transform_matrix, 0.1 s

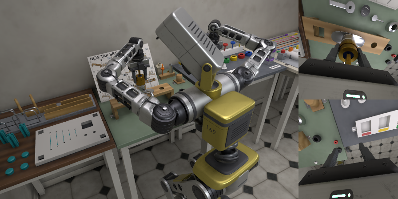R 361 -380 981, 1 0 -100, -18 -98 0, 65. L 476 66 969, 0 0 -100, -16 -99 0, 53. Base. Camera -442 565 1535, 71 -42 -56, -56 -83 -8
right matrix: 0.984 -0.177 0.006 0.361 -0.177 -0.984 -0.004 -0.380 0.006 0.003 -1.000 0.981; gripper: 0.065
left matrix: 0.987 -0.160 0.000 0.476 -0.160 -0.987 0.001 0.066 0.000 -0.001 -1.000 0.969; gripper: 0.053
base: 0.000 0.000 0.000

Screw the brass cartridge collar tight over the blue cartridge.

right matrix: 0.984 -0.177 0.005 0.360 -0.177 -0.984 -0.005 -0.380 0.006 0.004 -1.000 0.981
left matrix: 0.885 -0.465 0.001 0.476 -0.465 -0.885 0.001 0.066 0.000 -0.001 -1.000 0.969; gripper: 0.050
